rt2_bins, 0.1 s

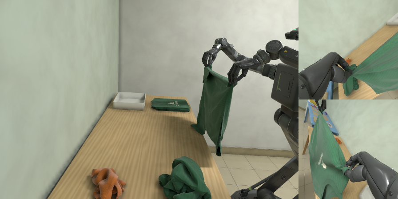R 482 -273 461, 18 18 -97, 67 70 25, 0, tips 18 46 121, 24 60 125, 4 61 126, -13 54 122, -28 56 109. L 478 286 461, 25 -2 -97, -97 7 -25, 0, tips 17 -46 121, 16 -59 125, 4 -58 125, -12 -52 122, -28 -54 110. Base. Camera 859 1379 678, 3 -96 -29, -100 -4 5

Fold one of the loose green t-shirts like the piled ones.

0 128 128 128 128 128 128 255 128 128 128 128 128 128 128 128 128 128 128 128 128 128 128 128 128 128 128 128 128 255 128 128 128 128 128 128 128 128 128 128 128 128 128 128 128 128 128 128
